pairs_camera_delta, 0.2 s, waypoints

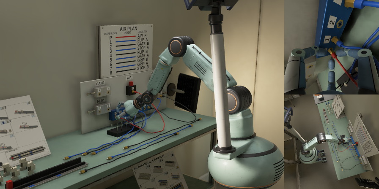R -138 125 2190, -71 46 53, 29 88 -37, 27, tips 0 -23 133, 18 12 132, -17 10 133. Base. Camera 659, 1 -98 -21

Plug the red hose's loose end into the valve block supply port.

position x=+17 y=-17 z=-12 rotation rx=-3.0 ry=+2.3 rz=-1.0 grip=+4 thumb thumb_x=+0 thumb_y=-4 thumb_z=+3 index index_x=+2 index_y=+0 index_z=+0 middle middle_x=+0 middle_y=+0 middle_z=+0 | base forward=+0 left=+0 turn_left=+0.0
